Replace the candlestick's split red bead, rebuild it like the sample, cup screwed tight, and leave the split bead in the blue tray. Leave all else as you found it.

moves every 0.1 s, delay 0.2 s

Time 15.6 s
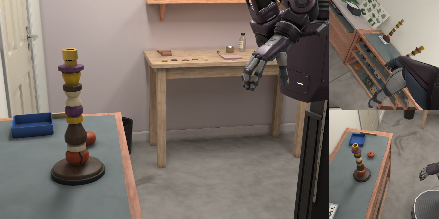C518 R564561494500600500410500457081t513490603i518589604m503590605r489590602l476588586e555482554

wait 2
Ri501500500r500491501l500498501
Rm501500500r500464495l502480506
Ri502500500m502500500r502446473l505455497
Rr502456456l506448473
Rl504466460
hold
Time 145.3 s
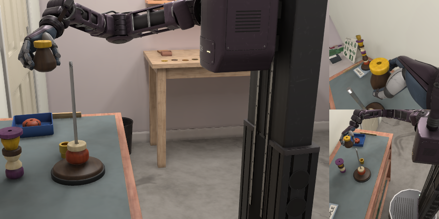C518 R431542500541571443419499441050t513507605i520570605m505570605r492535548l482534544e461538595

R532490487500492500500
R529500489500493500500
R520506493
R510508496
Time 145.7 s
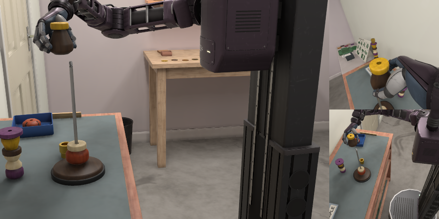C518 R444539496548571448426500432050t513507605i520570605m505570605r492535548l482534544e460536593

R503506498
R502503499500499500500
hold
hold
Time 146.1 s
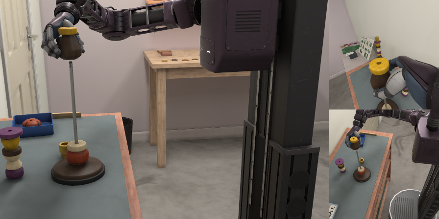C518 R445541495548571448427500432050t513507605i520570605m505570605r492535548l482534544e460537593

hold
R501500499
R502501499
R502502499501500501500
R502504500
R501505499
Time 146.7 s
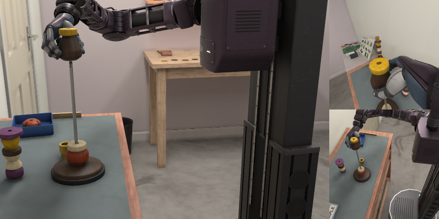C518 R445542495548571449427500432050t513507605i520570605m505570605r492535548l482534544e460537593

R501505499
R501505499
R502506500
R502504499
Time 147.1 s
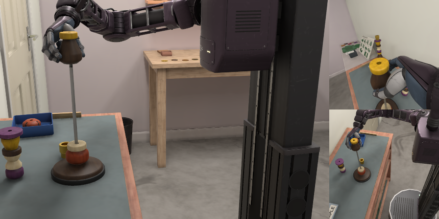C518 R445544495548572449427500432050t513507605i520570605m505570605r492535548l482534544e461538593

hold
R501500499
hold
hold
R502503499
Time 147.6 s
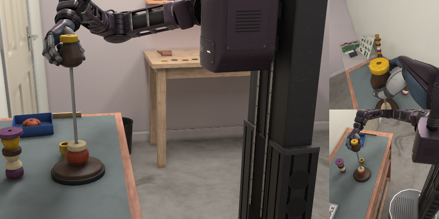C518 R445546495548572449427500431050t513507605i520570605m505570605r492535548l482534544e461539594

R502509499
R501516499
R501520499
R501522499
